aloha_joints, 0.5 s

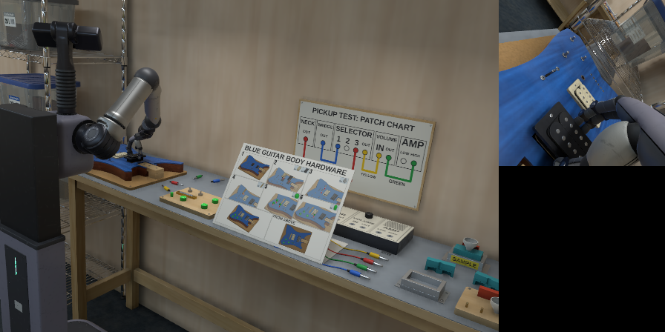R joints 140 3 28 104 33 -29 -99, 440 79 78, 4 2 -100, 2 100 2, 40, tips 13 11 104, 21 63 105, 6 63 105, -8 36 47. Torso joints 774. Base. Camera -936 -1417 655, 80 52 -28, 56 -82 8
[2.443, 0.053, 0.490, 1.814, 0.581, -0.504, -1.736, 0.49, 0.013, 0.011, 0.104, 0.021, 0.063, 0.105, 0.006, 0.063, 0.105, -0.008, 0.036, 0.047, 0.774, 0.000, 0.000, 0.000]

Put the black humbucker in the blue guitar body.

[2.412, 0.059, 0.495, 1.817, 0.578, -0.476, -1.754, 0.31, 0.015, 0.033, 0.100, 0.020, 0.054, 0.103, 0.005, 0.052, 0.102, -0.008, 0.036, 0.047, 0.774, 0.000, 0.000, 0.000]
